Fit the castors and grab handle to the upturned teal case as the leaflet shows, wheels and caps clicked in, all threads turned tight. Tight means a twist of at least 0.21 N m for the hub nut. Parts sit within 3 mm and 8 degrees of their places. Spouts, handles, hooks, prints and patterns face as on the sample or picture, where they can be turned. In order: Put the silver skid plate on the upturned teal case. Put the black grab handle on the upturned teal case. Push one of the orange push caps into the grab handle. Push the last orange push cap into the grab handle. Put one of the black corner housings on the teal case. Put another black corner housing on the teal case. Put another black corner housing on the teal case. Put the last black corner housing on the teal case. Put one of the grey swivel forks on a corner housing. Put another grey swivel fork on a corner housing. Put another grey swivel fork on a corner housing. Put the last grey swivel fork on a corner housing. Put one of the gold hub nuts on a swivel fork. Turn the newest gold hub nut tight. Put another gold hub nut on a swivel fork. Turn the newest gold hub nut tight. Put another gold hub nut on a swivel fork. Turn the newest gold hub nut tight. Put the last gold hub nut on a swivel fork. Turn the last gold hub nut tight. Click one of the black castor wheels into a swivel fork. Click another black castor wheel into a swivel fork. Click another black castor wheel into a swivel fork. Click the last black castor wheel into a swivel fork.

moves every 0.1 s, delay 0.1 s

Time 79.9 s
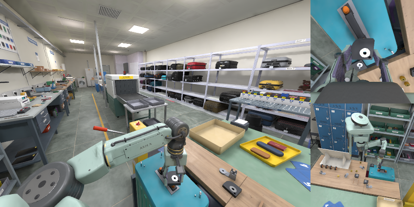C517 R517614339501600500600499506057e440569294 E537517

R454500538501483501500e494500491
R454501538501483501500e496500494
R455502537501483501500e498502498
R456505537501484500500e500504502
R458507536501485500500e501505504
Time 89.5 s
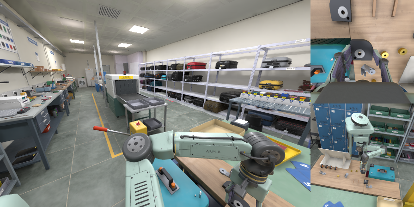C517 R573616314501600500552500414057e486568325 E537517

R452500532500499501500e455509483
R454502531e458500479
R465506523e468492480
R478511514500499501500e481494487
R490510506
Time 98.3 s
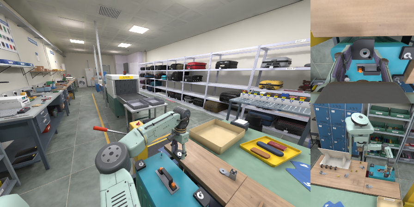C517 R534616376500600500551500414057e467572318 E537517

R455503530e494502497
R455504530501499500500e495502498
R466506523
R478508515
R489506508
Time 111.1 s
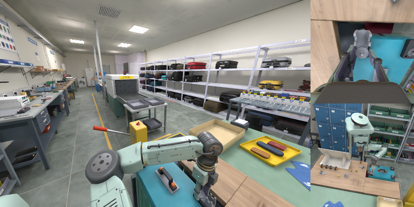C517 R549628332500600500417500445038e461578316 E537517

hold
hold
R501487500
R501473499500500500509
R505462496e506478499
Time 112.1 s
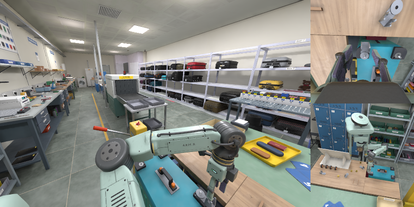C517 R559612321500600500417500445054e469568318 E537517

R541501460e541486512
R541501460e544486510
R539500461e545487508
R540500461e548488506
R541500461500501499500e553498507
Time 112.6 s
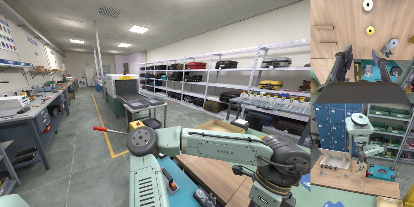C517 R580613301499600500417500445054e491561323 E537517

R539500462e555507507
R540500461e555504503
R541500461e555495496
R541500461e557501493
R540500462e557509492
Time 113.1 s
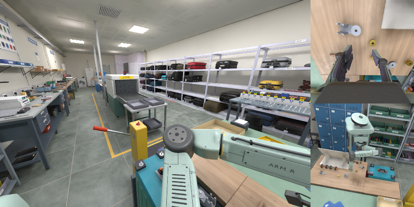C517 R601613280500600500416500446054e519559324 E537517

R539501462
R540500461
R540500460e550495477
R539500461e547495474
R540500461e546497471
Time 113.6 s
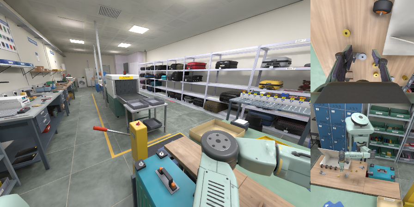C517 R621613260499600500416500446054e548560316 E537517

R540500462e543500470
R540500462500501499500e542501467
R540500462e540503465
R540501462e538504462
R540502462e536505459
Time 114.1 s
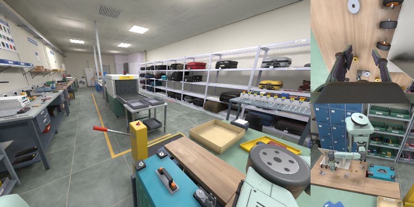C517 R642613240499600500416500446054e571560299 E537517

R539504462e533506457
R538505464e531508456
R530507472e523508465
R520509482e514507477
R511507492
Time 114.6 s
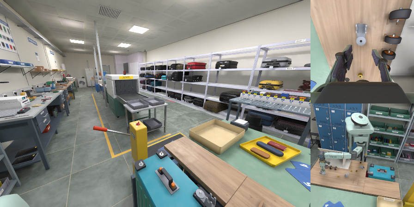C517 R659615222499600500416500446054e587564277 E537517

R506503497
hold
R500500500
hold
hold
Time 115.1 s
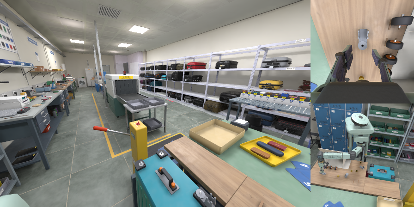C517 R661616220500600500416500446054e589565274 E537517

hold
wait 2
R500510500500501500500
R500521500500502500500
R500528500500502500500
R500527500500502500500e502511504
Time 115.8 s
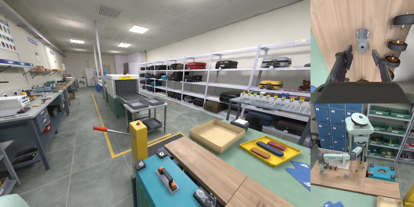C517 R661622220500600500415500448054e589567275 E537517

R499523500e501510504
R500517500500501500468e500507503
R500511500e500503501
R500505500e500502501
Re500502501
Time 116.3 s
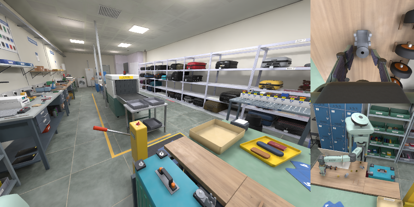C517 R661631220500600500414500449047e590572276 E537517

hold
hold
hold
hold
R498486501
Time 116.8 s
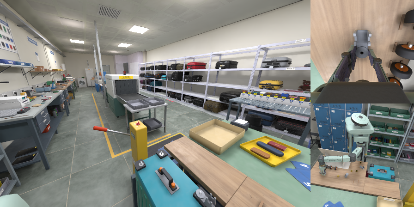C517 R661631220500600500414500449033e590572276 E537517

R495471505
R485460514e486477514
R474462523e478475526
R465468531e471478536
R460478536499499501500e466485541
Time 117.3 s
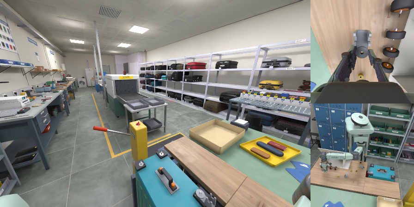C517 R653616227501600500414501449033e585564282 E537517

R458487539e463490542
R457492539e460493541
R455496540e458495539
R455499540e455498537
R456500540e453500534
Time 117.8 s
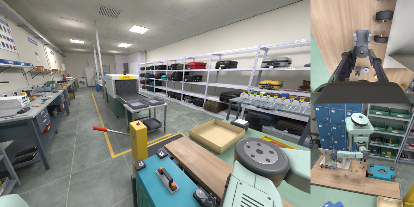C517 R632611247501600500414501449033e565559304 E537517

R454501541e450502532
R454500541e448504529
R455500541500499501500e447505525
R456500540e446507521
R456501540e445509518
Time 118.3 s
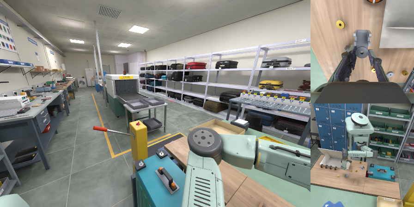C517 R609610268501600500415500448033e539560320 E537517

R455501541e442510515
R454500541e441511511
R455500539e443513506
R455500540e442515503
R456500540e443513498
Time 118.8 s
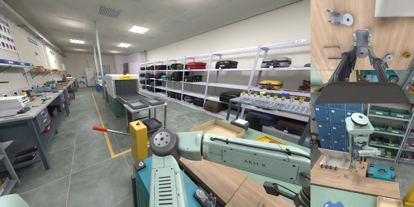C517 R586611289501600500415500448033e509565327 E537517

R456500540501499501500e440500490
R456500540e442498485
R455500540e442496480
R456500539e448497478
R457500539e453502479
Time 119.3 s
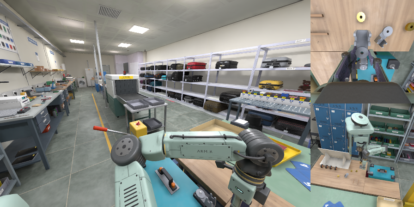C517 R564610309500600500415500447033e479568322 E537517

R465500532e466502482
R473501525e474492481
R486500513e486488487
hold
hold
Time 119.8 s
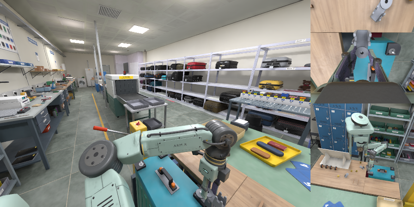C517 R550611322500600500415500447033e461566313 E537517

hold
hold
B499501500
B493505500
B481514500
B467523500
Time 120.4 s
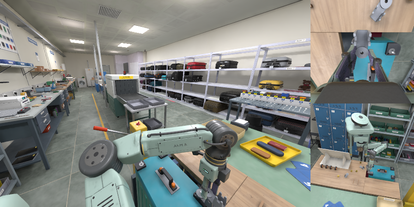C517 R550611322500600500415500447033e461565313 E537517

B457529499
B453532499
B456531499
B464526500
B476517500
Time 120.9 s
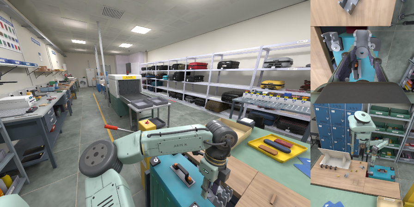C516 R550611322500600501415500447033e462566313 E537517

B489508500
hold
hold
hold
hold
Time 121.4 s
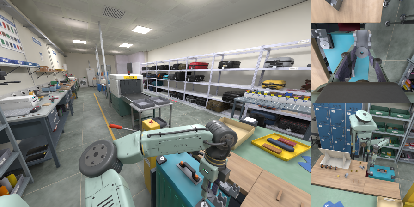C517 R550611322500600500415500447033e461565313 E537517

hold
hold
R499508500
R499517499
R499521499
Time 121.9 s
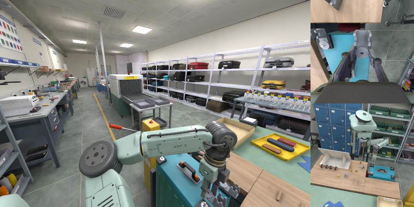C517 R550613322500600500415500447033e461566313 E537517

R500518500
R500511500
R500505500
R500502500
hold
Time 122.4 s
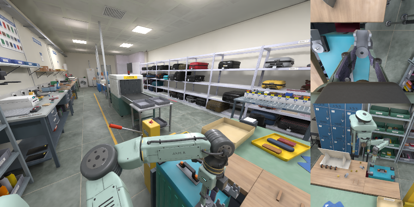C517 R550619322500600500415500447033e461570314 E537517

hold
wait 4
R499504500500499500500e499497498
R499508500500498500500
R499509500499498501500
R500508500498499502500
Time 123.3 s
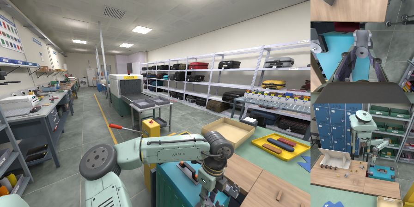C517 R549621322500600500416500446033e460570313 E537517

R501507501498500503500
R502507501499500503500
R502507501
R501506500
R500505500501500497500
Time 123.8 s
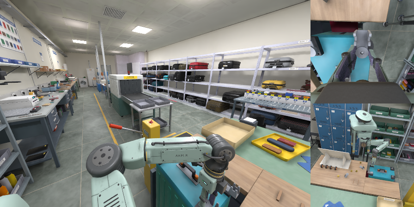C517 R550625322495600498416495445033e463571315 E537517

R499504500503500495500
R499504499
R499505499
hold
hold
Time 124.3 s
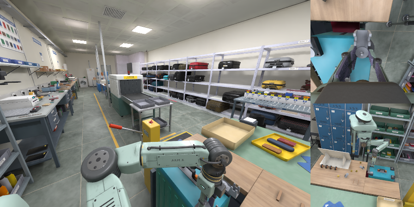C517 R549627322500600501416500445033e460573314 E537517

hold
hold
R500500500500500500512
hold
hold
hold
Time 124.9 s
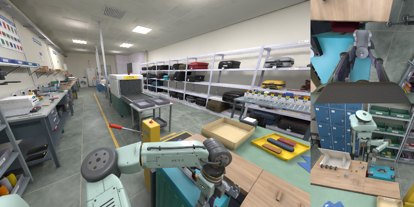C517 R549628322500600500416500445043e460574314 E537517

hold
hold
R500486500
R501471500500500500509e502484497
R507462497500498500500e508477499
R515464494500494500500e515475502
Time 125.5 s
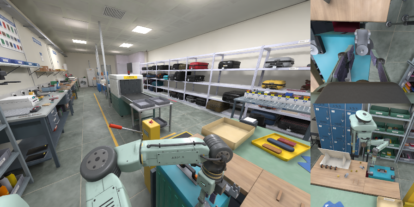C517 R549622322500600501416500445046e460571313 E537517

R528477489500488500500e526477508
R540491485500483500500e536477512
R546500482499480500500e543482515
R546500482500480500500e545496519
R545500482500480499500e546499517
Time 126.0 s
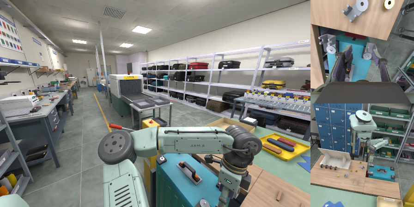C517 R565612316499600500431500428054e475559318 E537517

R545501483500480499500e547502515
R545501483500480499500e549503512
R546501482500480500500
R546500482500480499500e550501506
R546499482500480499500e550505504
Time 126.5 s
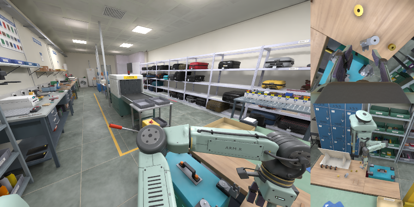C517 R588612306499600500461500408054e500559324 E537517

R545500482500480499500
R545501483500480499500
R546500483500480499500e548501494
R546500482500480500500e549507493
R546501482500479500500
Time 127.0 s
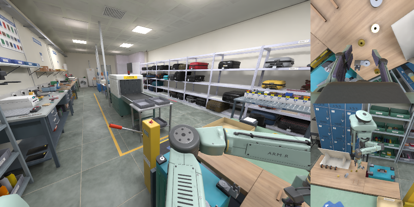C517 R612612297499600500495500400054e526560324 E537517

R545502483501480499500
R545503482501480499500
R543505483501481499500
R535508487500485499500e531501484
R524509492500490499500
